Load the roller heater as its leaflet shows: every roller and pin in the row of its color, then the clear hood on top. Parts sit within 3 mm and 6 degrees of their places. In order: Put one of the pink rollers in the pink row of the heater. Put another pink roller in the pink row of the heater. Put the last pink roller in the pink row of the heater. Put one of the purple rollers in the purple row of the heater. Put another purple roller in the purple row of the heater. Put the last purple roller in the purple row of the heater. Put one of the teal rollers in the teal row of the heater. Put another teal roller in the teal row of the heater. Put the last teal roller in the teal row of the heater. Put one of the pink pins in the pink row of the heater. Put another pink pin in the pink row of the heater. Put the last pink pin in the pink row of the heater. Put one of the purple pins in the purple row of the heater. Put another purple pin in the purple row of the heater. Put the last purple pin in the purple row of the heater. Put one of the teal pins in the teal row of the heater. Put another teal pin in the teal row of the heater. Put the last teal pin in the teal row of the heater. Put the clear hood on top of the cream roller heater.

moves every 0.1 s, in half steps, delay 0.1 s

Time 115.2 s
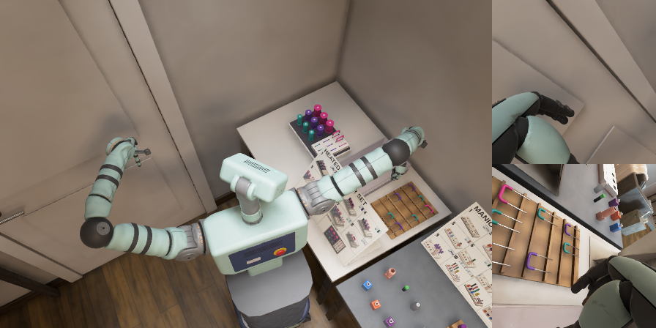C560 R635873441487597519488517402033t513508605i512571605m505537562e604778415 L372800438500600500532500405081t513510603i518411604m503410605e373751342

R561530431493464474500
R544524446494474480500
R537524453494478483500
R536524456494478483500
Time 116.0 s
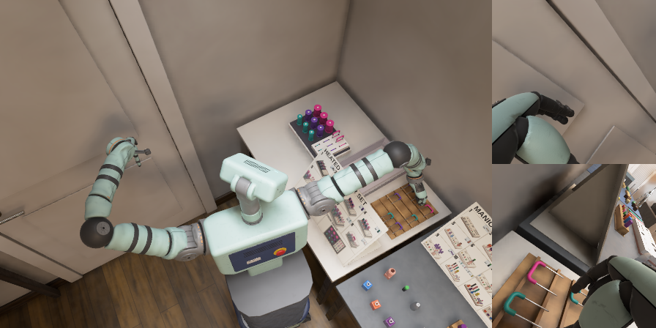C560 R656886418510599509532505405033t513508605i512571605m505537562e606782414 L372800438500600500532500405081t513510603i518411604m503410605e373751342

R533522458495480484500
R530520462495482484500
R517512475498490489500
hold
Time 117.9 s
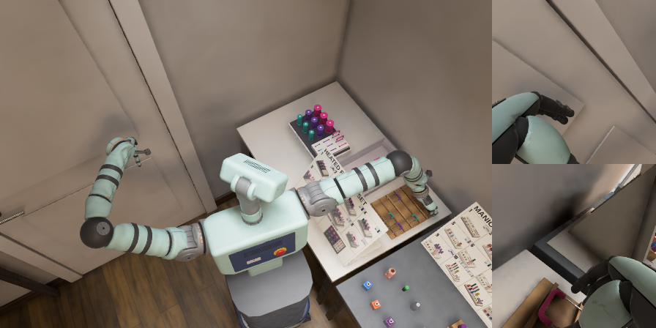C560 R667897411519598507546498411033t513508605i512571605m505537562e610794412 L372800438500600500532500405081t513510603i518411604m503410605e373751342

R508504502
hold
hold
Rt500502500i500497500
Rt500504500i500495500
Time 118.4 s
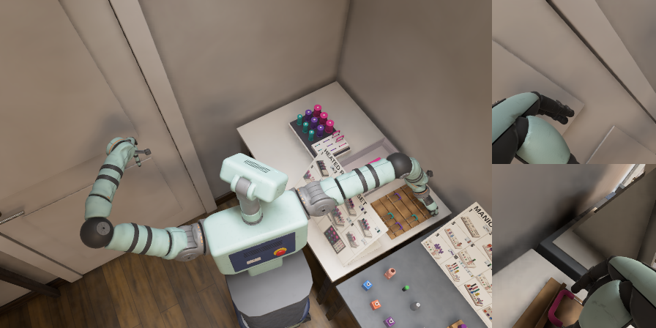C560 R669898412519598507546498411033t513508605i512571605m505537562e610796412 L372800438500600500532500405081t513510603i518411604m503410605e373751342

hold
Rt499504500i500495500
Rt499504500i500495500
Rt500504500i500495500
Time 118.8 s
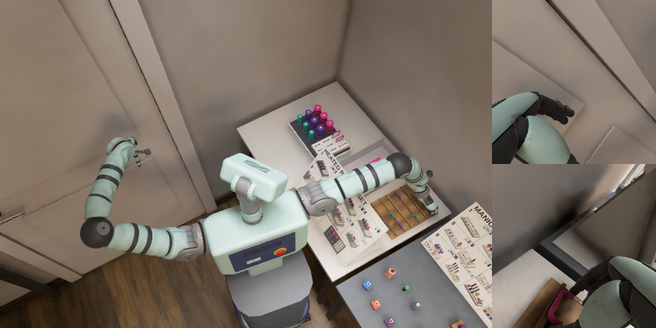C560 R669898412519598507546498411027t513512605i513565605m505537562e610796412 L372800438500600500532500405081t513510603i518411604m503410605e373751342

Rt500501500i500499500
Rt501505499i501495499m500500499
Rt501507499i501493499m500500497
Rt501508499i501492499
Rm500500497
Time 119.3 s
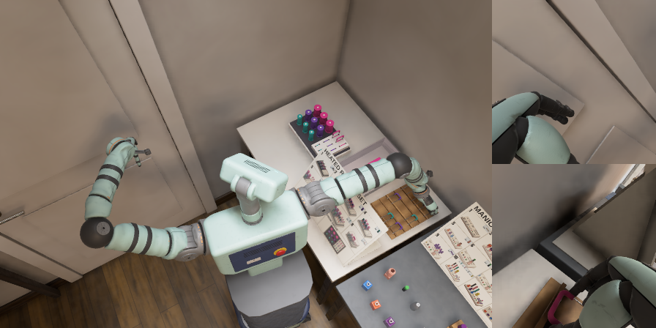C560 R669898412519598507546498411024t513513605i513564605m505537560e610796412 L372800438500600500532500405081t513510603i518411604m503410605e373751342

Rm500500497
hold
R499494498
R499484498m500500497
R497474499
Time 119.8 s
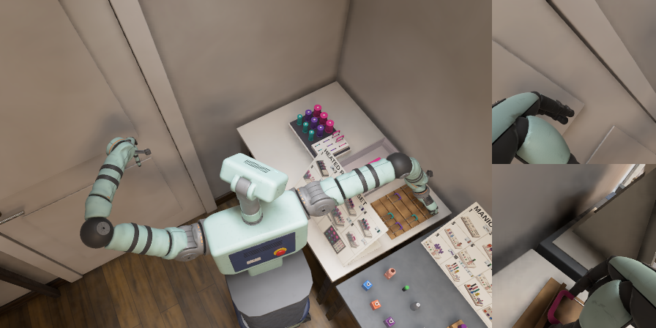C560 R669897412519598507546498411024t513513605i513563605m505537557e610795412 L372800438500600500532500405081t513510603i518411604m503410605e373751342

R493466500
R483464499
R454472503
R426482507
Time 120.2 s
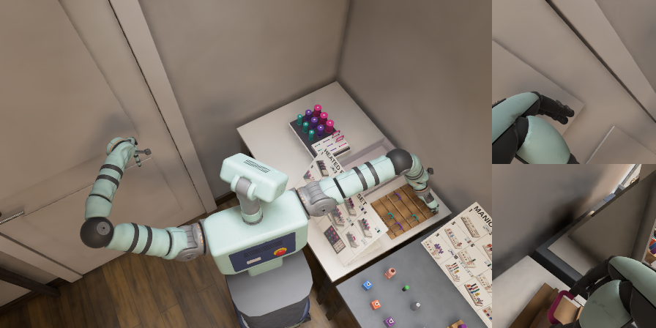C560 R666891412520598508546498411024t513513605i513563605m505537555e608787413 L372800438500600500532500405081t513510603i518411604m503410605e373751342

R411494509
R409504510
R433510507
R462516503
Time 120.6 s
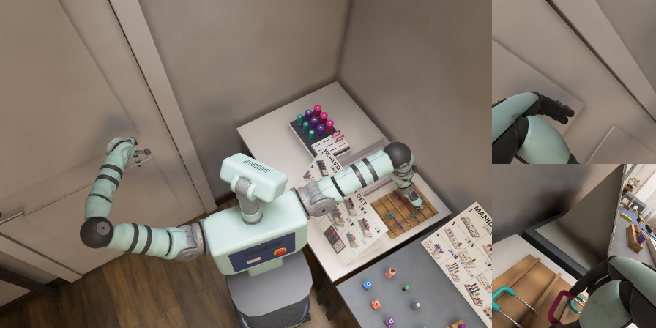C560 R647891415520598508546498411024t513513605i513563605m505537555e606782414 L372800438500600500532500405081t513510603i518411604m503410605e373751342

R484518501
R496514498
R499506498
R499500498
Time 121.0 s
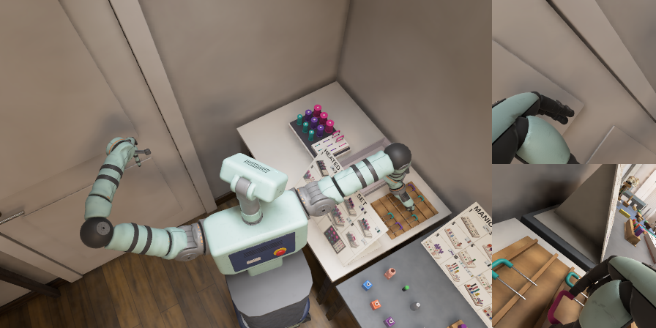C560 R644895415519598507546498411024t513513605i513563605m505537555e607785414 L372800438500600500532500405081t513510603i518411604m503410605e373751342

hold
hold
R502504499
R502512499
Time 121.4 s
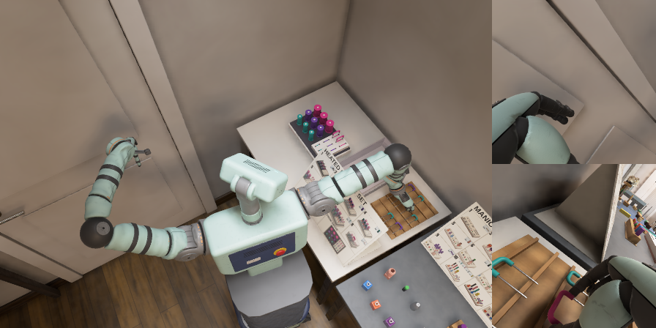C560 R644896415519598507546498411024t513513605i513563605m505537555e607785414 L372800438500600500532500405081t513510603i518411604m503410605e373751342

R502512499
R502506499t500506499i500495499
R499500498t500502500i500498500
Rt500499500i500501500
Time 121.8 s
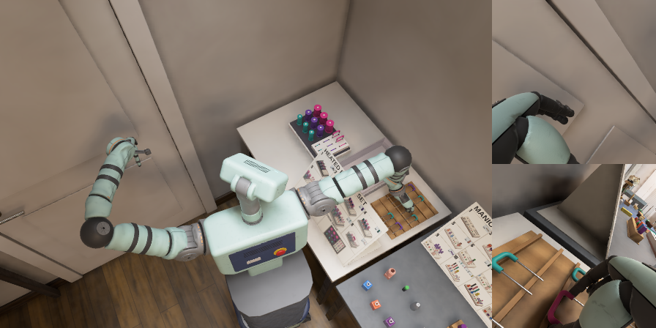C560 R645898415519598507546498411025t513513605i513564605m505537555e608788414 L372800438500600500532500405081t513510603i518411604m503410605e373751342

Rt500498500i500501500
Rt500498500i500502500
Rt500497500i500502500
Rt500495500i500506500m500500501
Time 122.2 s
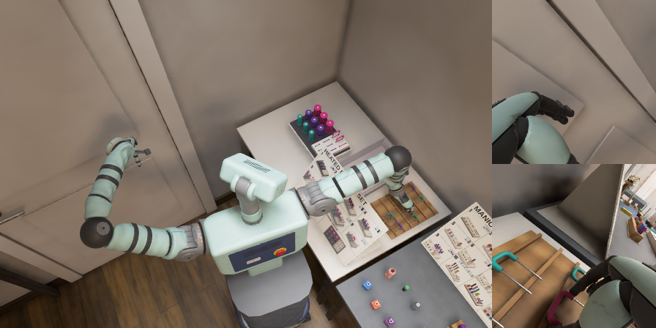C560 R645898415519598508546498411028t513511605i513566605m505537555e608788414 L372800438500600500532500405081t513510603i518411604m503410605e373751342

Rt500496500m500500504
Rt500498500m500500505
Rm500500505
Rm500500504
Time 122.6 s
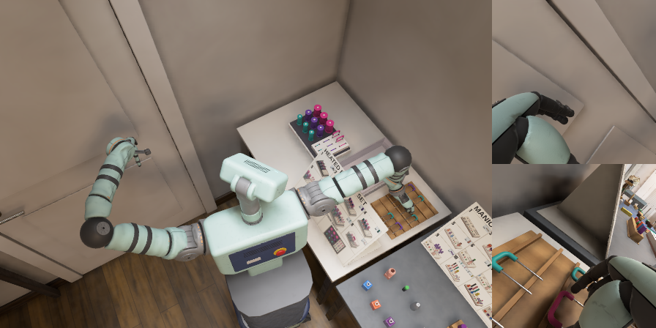C560 R645898415519598508546498411034t513508605i513571605m505537559e608788414 L372800438500600500532500405081t513510603i518411604m503410605e373751342

Rm500500503
hold
hold
R499472498
R499446498501502497500
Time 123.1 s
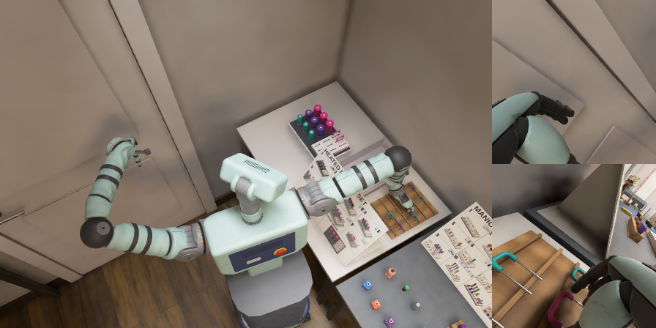C560 R645897415519598508546498411034t513507605i513571605m505537562e607785414 L372800438500600500532500405081t513510603i518411604m503410605e373751342

R498424497500508493500
R496412498501516487500e473434498
R497418499508532486500
R496434500513548487500
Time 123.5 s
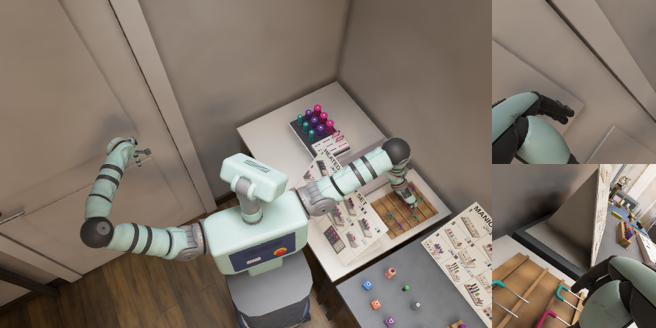C560 R645881415527596507537496407034t513507605i513571605m505537562e601772414 L372800438500600500532500405081t513510603i518411604m503410605e373751342

R494448509516554492500
R490456521520552494500
R483462530524552497500
R480466536525552498500
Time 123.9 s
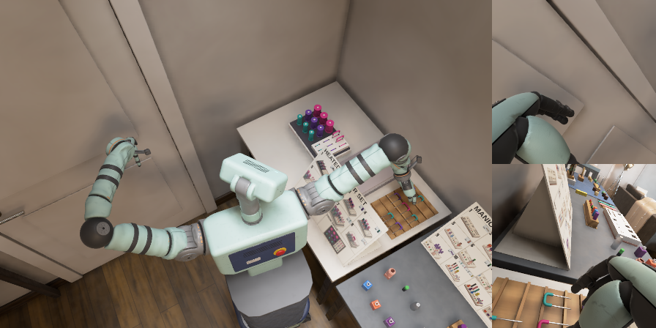C560 R643870418536593508499509400034t513507605i513571605m505537562e598766413 L372800438500600500532500405081t513510603i518411604m503410605e373751342

R478466540525550503500
R478466540527550505500
R480466539527550505500
R481464538526550507500
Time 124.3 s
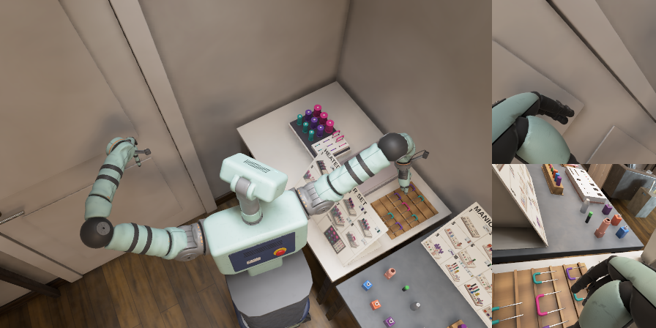C560 R639863427539592511461527412034t513507605i513571605m505537562e597762410 L372800438500600500532500405081t513510603i518411604m503410605e373751342

R485460536525550510500
R487462532525552510500
R493476519521552510500
R504494502515552512500
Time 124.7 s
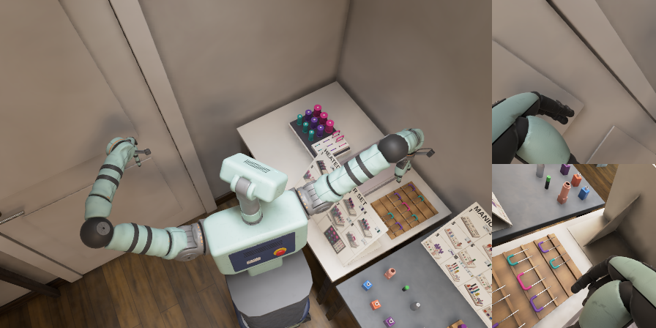C560 R635856435538592513430537439034t513507605i513571605m505537562e596760407 L372800438500600500532500405081t513510603i518411604m503410605e373751342

R513514487510554512500
R517526475505556511500
R519530469503556512500
R521530466505556511500
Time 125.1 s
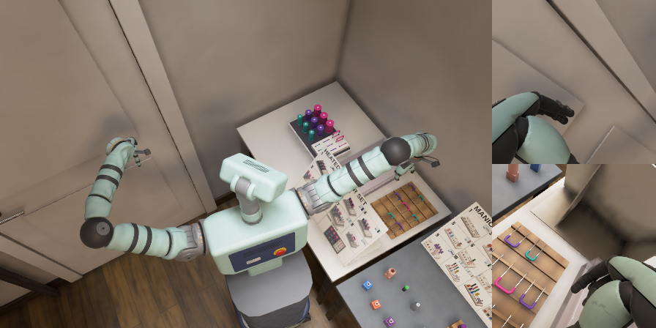C560 R638860432533594503408532476034t513507605i513571605m505537562e600766407 L372800438500600500532500405081t513510603i518411604m503410605e373751342

R521528463504554510500
R522526460503554508500
R521524458502556506500
R521526458504556507500
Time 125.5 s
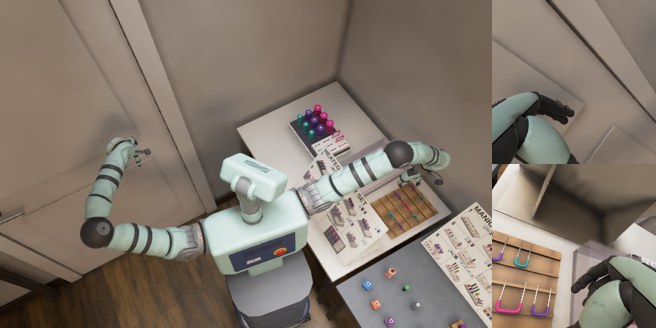C560 R643867424525597493405525518034t513507605i513571605m505537562e604772408 L372800438500600500532500405081t513510603i518411604m503410605e373751342

R521530463507554507500
R519536469508554509500
R510544482512554511500
R504550491515550512500
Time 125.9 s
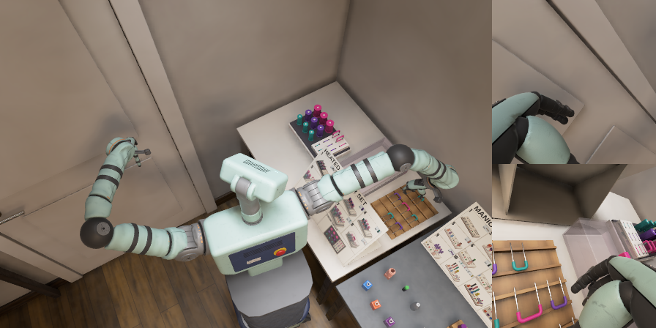C560 R647875417513599489419517557034t513507605i513571605m505537562e607783411 L372800438500600500532500405081t513510603i518411604m503410605e373751342

R500544496513540509500
R499534498511532507500
R499528498510528505500
R498526497509526506500
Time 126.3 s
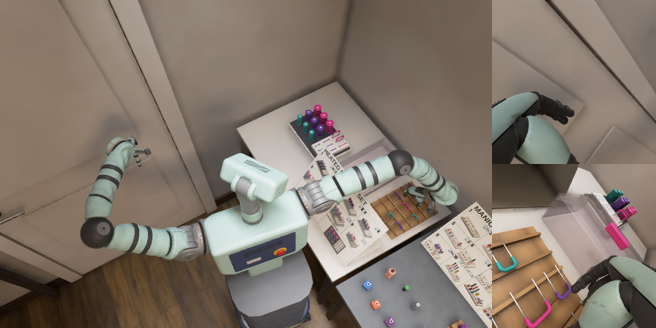C560 R647885416504600496439506579034t513507605i513571605m505537562e610793411 L372800438500600500532500405081t513510603i518411604m503410605e373751342

R498526497509524506500
R500524496508522505500
R501514497507514503500
R499502498
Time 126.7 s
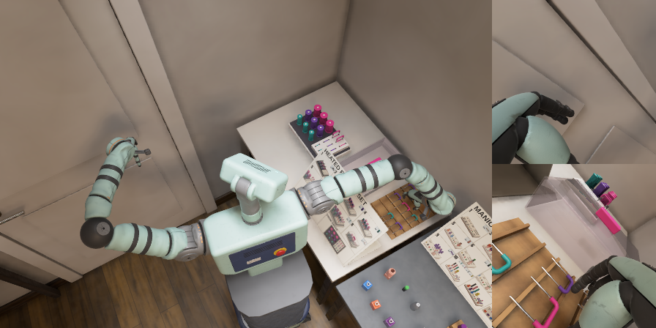C560 R647891416499600501453498588034t513507605i513571605m505537562e611799411 L372800438500600500532500405081t513510603i518411604m503410605e373751342

hold
hold
hold
hold
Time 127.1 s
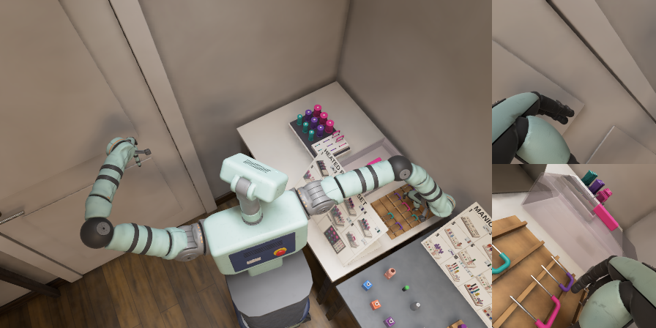C560 R647891416499600502454497589034t513507605i513571605m505537562e611799411 L372800438500600500532500405081t513510603i518411604m503410605e373751342

R484512494
R472526489
R481528493
R496524498
